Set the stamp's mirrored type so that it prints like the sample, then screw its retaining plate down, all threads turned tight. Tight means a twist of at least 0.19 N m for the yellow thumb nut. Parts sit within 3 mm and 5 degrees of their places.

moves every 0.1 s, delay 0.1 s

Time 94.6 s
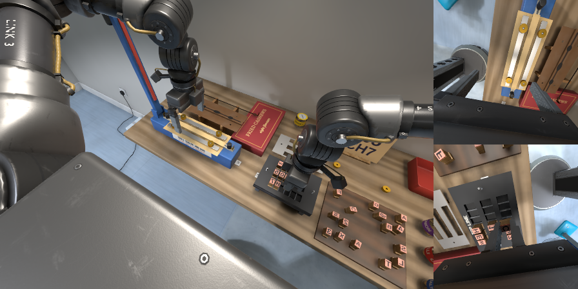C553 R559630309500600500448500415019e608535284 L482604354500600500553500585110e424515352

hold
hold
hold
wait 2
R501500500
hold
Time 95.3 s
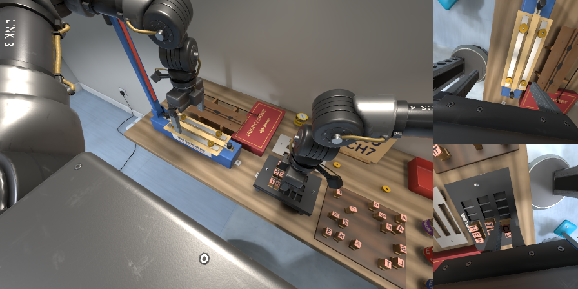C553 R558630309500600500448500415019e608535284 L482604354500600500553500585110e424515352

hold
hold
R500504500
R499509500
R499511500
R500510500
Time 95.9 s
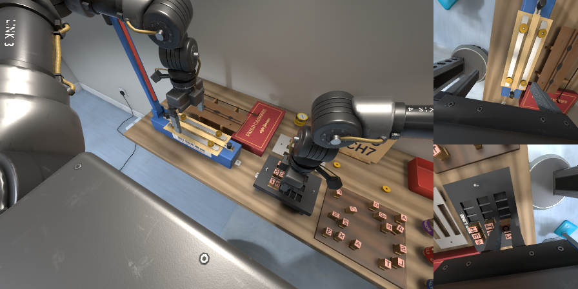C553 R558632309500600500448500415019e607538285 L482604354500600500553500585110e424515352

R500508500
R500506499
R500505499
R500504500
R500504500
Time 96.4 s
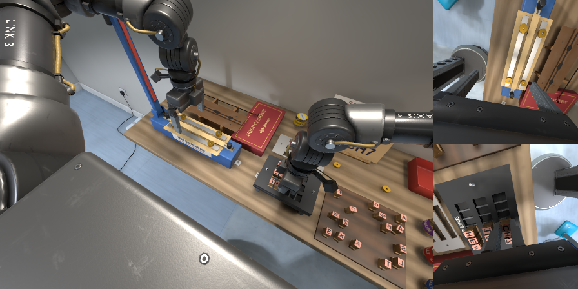C553 R558636309500600500448500415019e607540285 L482604354500600500553500585110e424515352

R500503500
R500502500
hold
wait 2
R501500500500500500510
R501500500500500500508
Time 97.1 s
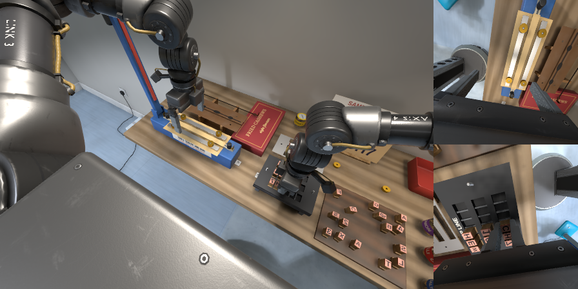C553 R558637309500600500448500415019e607541285 L482604354500600500553500585110e424515352

hold
hold
R500496499
R500488499
R507484496
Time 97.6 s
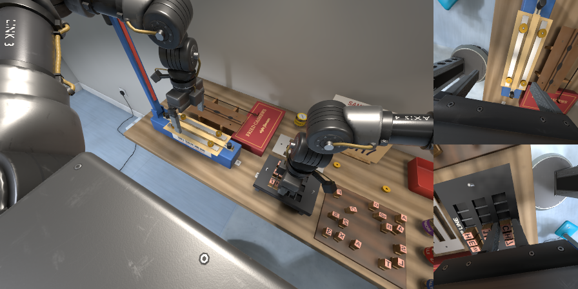C553 R559635309500600500448500415027e607539285 L482604354500600500553500585110e424515352

R519484490500499500500e517485488
R533490482e529488480
R544498477500499500500e540493472
R551504473500498501500e543499466
R553506472
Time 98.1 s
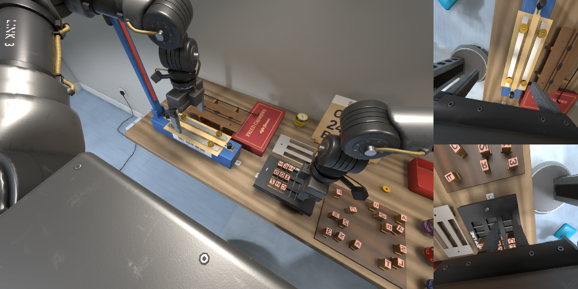C553 R579632299500600500450500414027e623535273 L482604354500600500553500585110e424515352

R552507473500498500500
R550509473
R550510473499498499500
R550511473e531505457
R552511473500498500500e527504455
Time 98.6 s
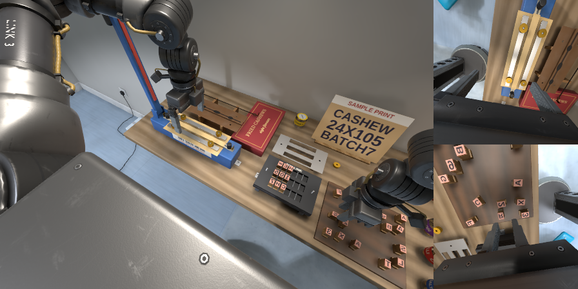C553 R603637286500600500452500412027e643538251 L482604354500600500553500585110e424515352

R552511473
R551511473500498500500
R551511473
R547510475500499499500
R540508479500499499500
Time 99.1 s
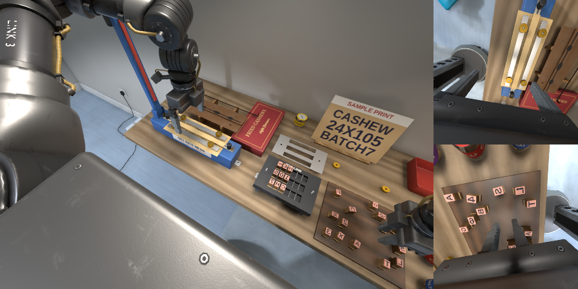C553 R629643273500600500455500411027e654542227 L482605354500600500553500585110e424515353

R531506484e507509472
R522504489500499500500e505510478
R513503493e502504489
R506501497e501501495
hold
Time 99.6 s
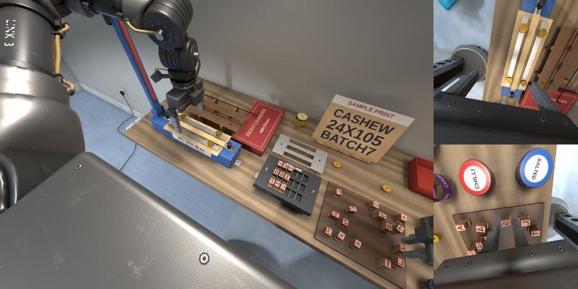C553 R640644267500600500456500410027e656544218 L482604354500600500553500585110e424515352

hold
hold
hold
hold
R500508500
R499516500
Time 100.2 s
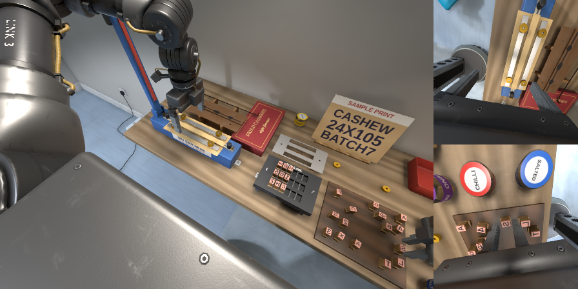C553 R640646267500600500456500410027e656545218 L482604354500600500553500585110e424515352

R499516500
R500509501
R500504500
hold
hold
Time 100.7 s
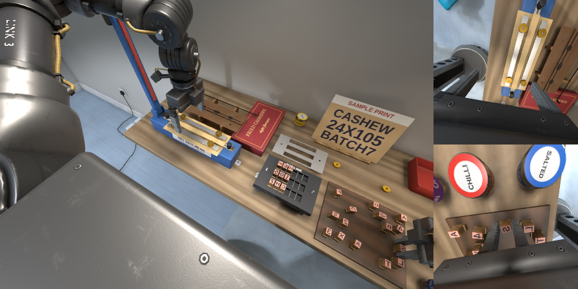C553 R639650267500600500456500410027e656548219 L482604354500600500553500585110e424515352

R500500500500500500473
hold
hold
hold
hold
hold
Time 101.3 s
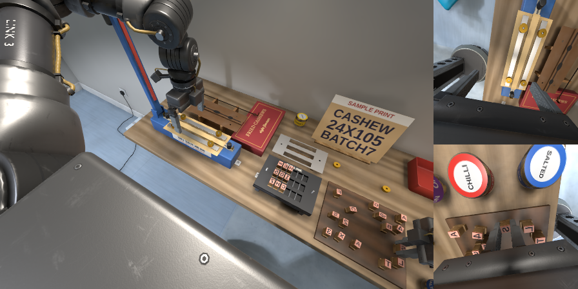C553 R640650267500600500456500410019e656548219 L482604354500600500553500585110e424515352

R500499500
R500497500
R500493500
R500484500
R499473500
R495462504e499477498
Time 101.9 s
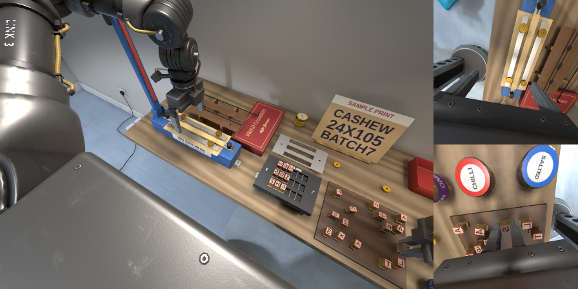C553 R639644267500600500456500410019e656545217 L482604354500600500553500585110e424515352

R489456509500501500500e497472504
R476464520
R464478531499502500500
R457491537
R455498539500502500500
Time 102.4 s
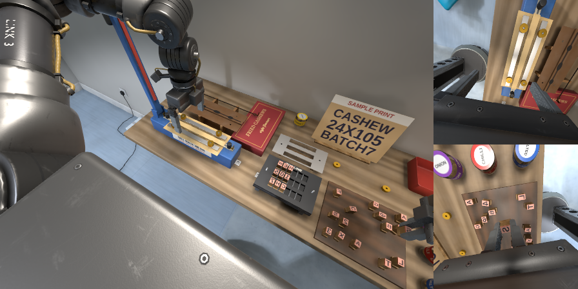C553 R624629281500600499454500411019e652535231 L482604354500600500553500585110e424515352

R455501539e479498552
R455501538500502500500e475498552
R455501538e473501550
R455501539501502500500e470502547
R455501539e466501545
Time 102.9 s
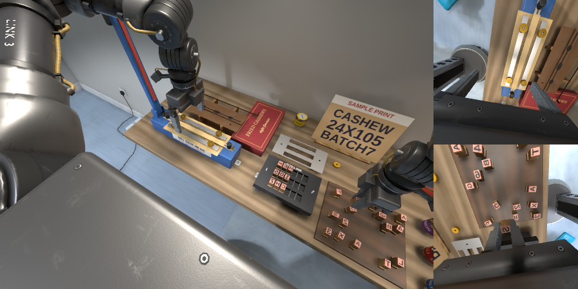C553 R600630301501600500451500413019e638535258 L482604354500600500553500585110e424515352

R455501538500502501500
R455500538
R456500537501502500500
R462501532
R469501527
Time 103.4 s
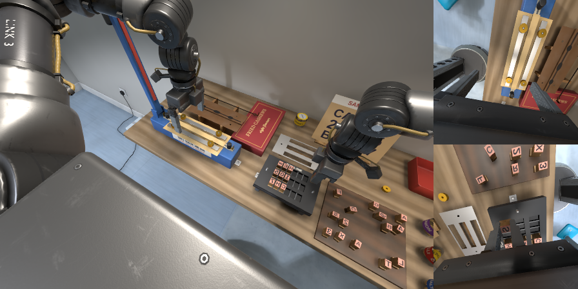C553 R580630318500600500448500414019e619537277 L482604354500600500553500585110e424515352

R479500519500501500500
R487500511
R494500505
hold
hold
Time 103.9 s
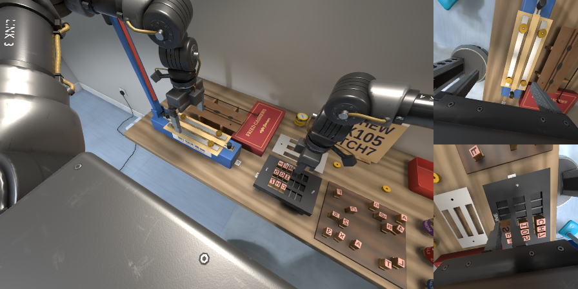C553 R573630324500600500448500415019e611538283 L482604354500600500553500585110e424515352

hold
R500506500
R500512500
R500514500e498507502
R500511499e499503501
R500508499e499504501
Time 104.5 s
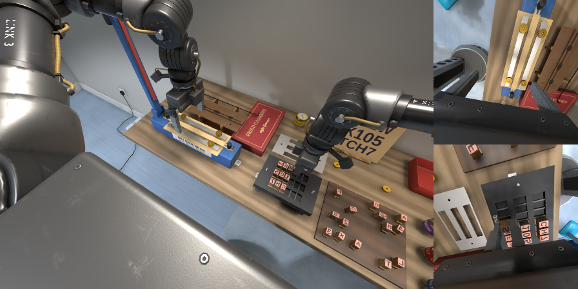C553 R573635324500600500448500415019e611541283 L482604354500600500553500585110e424515352

R500506500
R500505500
R500505500
R500504500
R500503500
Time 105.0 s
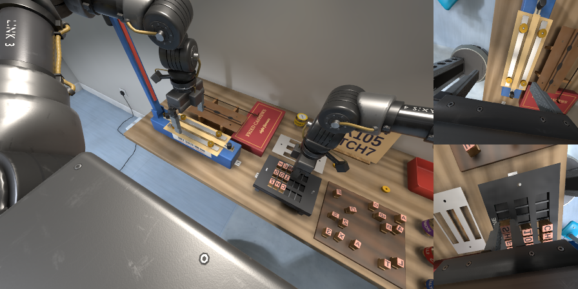C553 R573638324500600500448500415019e610543283 L482604354500600500553500585110e424515352

hold
hold
hold
R500500500500500500510
R500500500500500500508
hold
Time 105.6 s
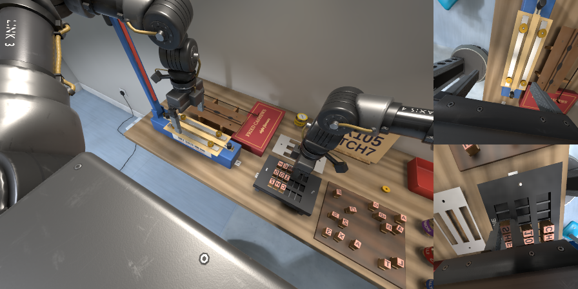C553 R573638324500600500448500415028e610544284 L482604354500600500553500585110e424515352

R500500499
R500496499
R500489500
R502483496500497500500
R506481489500493500500
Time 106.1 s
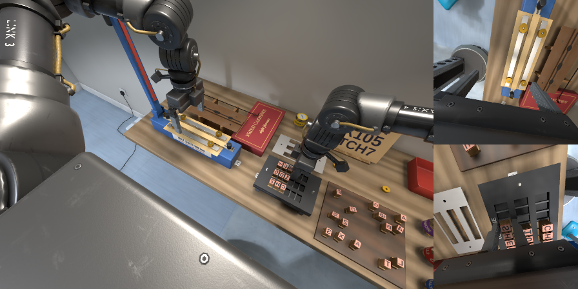C553 R573636324500600500448500415027e611541283 L482604354500600500553500585110e424515352

R509485483500485500500
R510493481500474500500
R511500480500467500500
R511502480500464500500e513491489
R510502479500464500500e512491489
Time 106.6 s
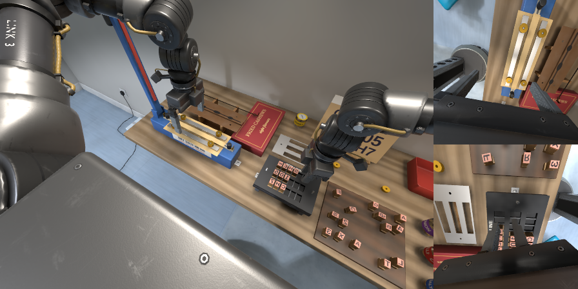C553 R578631315500600500486500401027e619536277 L482604354500600500553500585110e424515352

R510502479499464500500e514493488
R510502479499464501500e513494488
R511502480500464500500
R511503480500464500500
R511503480500464500500
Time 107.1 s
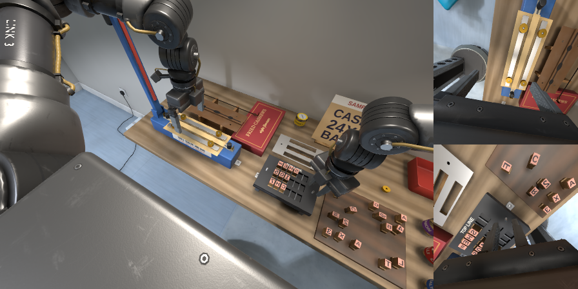C553 R583632304500600500549500413027e625532271 L482604354500600500553500585110e424515352

R511504480500464500500
R510505480500464500500
R510507480500464500500e509498490
R510508480499464500500
R509508481500464500500
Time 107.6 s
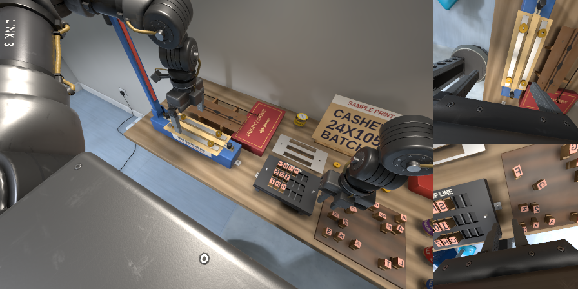C553 R589635293500600500594500467027e631532265 L482604354500600500553500585110e424515352

R509509481500464500500
R510510481500464500500
R510510481500464500500
R510510482500464500500e513513486
R509509482500464500500e513516485
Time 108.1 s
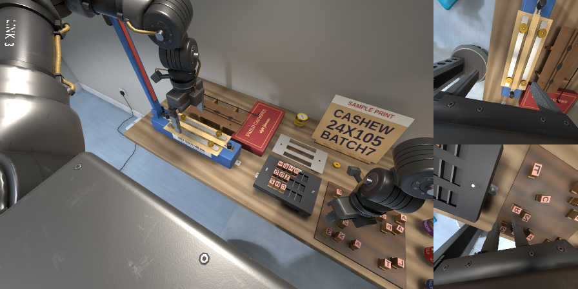C553 R594640284500600500597500524027e638536259 L482604354500600500553500585110e424515352

R509509483500466500500e510512487
R508508485500471500500
R506506488500477500500
R503504492500484500500
R502503495499491500500
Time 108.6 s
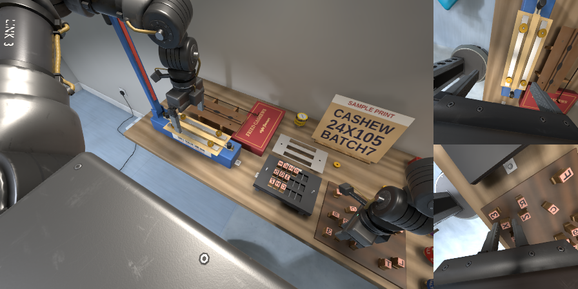C553 R598644277500600500572500569027e642539253 L482604354500600500553500585110e424515352

R501501498499496500500
R501500500500499500500
R500500500
hold
R499501500
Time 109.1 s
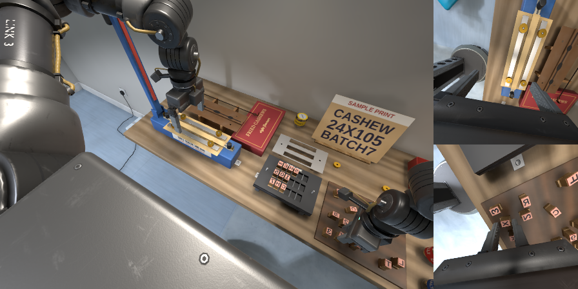C553 R598644276500600500568500573027e642540253 L482604354500600500553500585110e424515352

R500508500
R500515500e501516501
R500515500e502520499
R500510500500500500473e502516498
Re502511498
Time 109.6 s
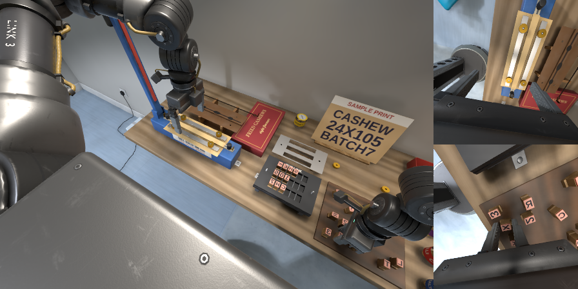C553 R598650276500600500568500573027e643547253 L482605354500600500553500585110e424515352

R500500500
hold
hold
R500498500
R500494500
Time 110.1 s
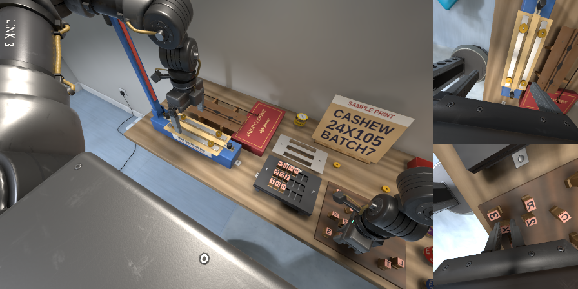C553 R598650276500600500568500573019e643547252 L482604354500600500553500585110e424515352

R500484500
R500475500500501500500
R500469500500508500500
R498469501500517500500
R496473505500526500500e494476503
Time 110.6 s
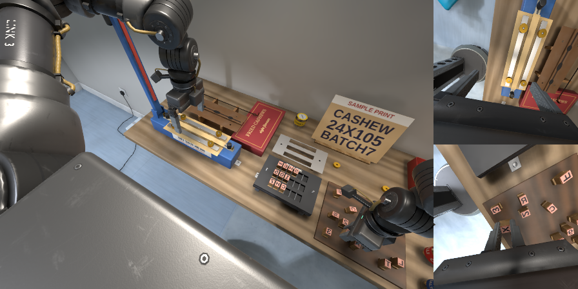C553 R597636276500600500579500561019e644538250 L482604354500600500553500585110e424515352

R494479509499532500500
R491484512499534500500
R488488515500535500500
R487492517500536500500
R487495517500536500500
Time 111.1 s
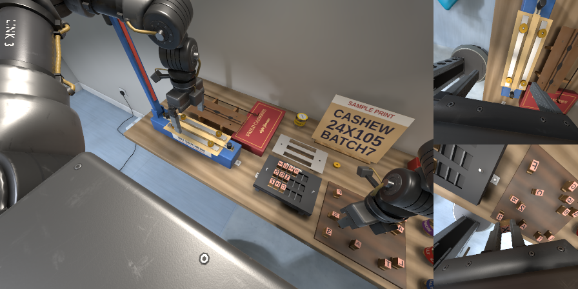C553 R592629283500600500600500503019e639531256 L482604354500600500553500585110e424515352

R487498517500535500500e485498518
R486500518501535500500e485498518
R486500519501535500500
R486500519500536500500
R486501518500536500500
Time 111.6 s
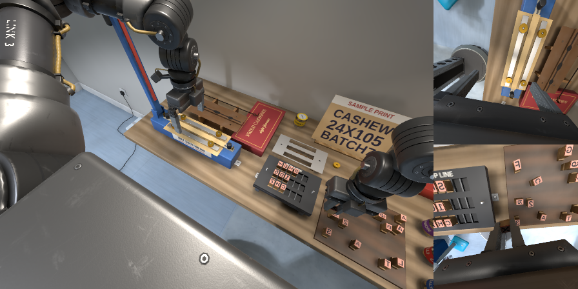C553 R585629293500600500582500443019e632532264 L482604354500600500553500585110e424515352

R486501518500536500500
R486501518500536500500
R487500518500535500500
R486500518500535500500
R486501518500536500500e485504514
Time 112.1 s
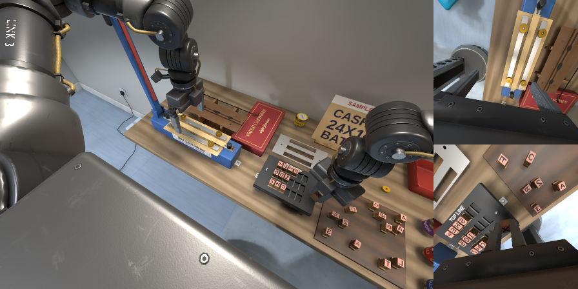C553 R578630301500600500538500407019e625535272 L482604354500600500553500585110e424515352

R486501518501536500500e483503514
R486500518501536500500
R486500518500535500500e483501513
R487501517500535500500e481496513
R488501515500531500500e483497511
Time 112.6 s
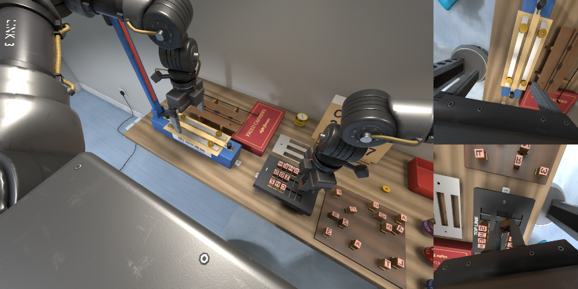C553 R570630311500600500469500405019e616535279 L482604354500600500553500585110e424515352

R490500513500525500500
R493499509500517500500
R496500505501511500500
R499500502501506500500
R500500500500502500500
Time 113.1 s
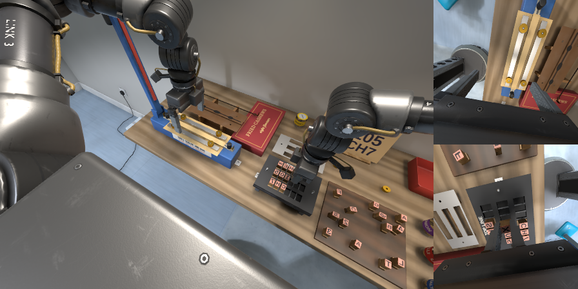C553 R568630315500600500448500415019e612536282 L482604354500600500553500585110e424515352

hold
hold
R500507500
R500513499
R500514499
R500510500
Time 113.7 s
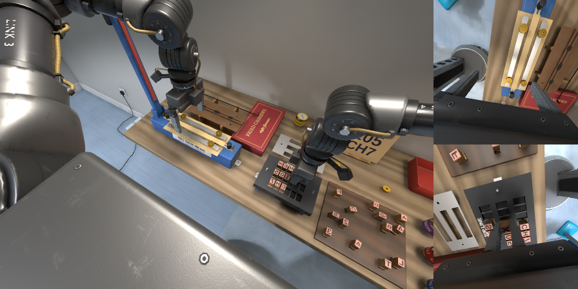C553 R568633315500600500448500415019e612539282 L482604354500600500553500585110e424515352

R499507500
R499506500
R500505500
R500505499
R500504499
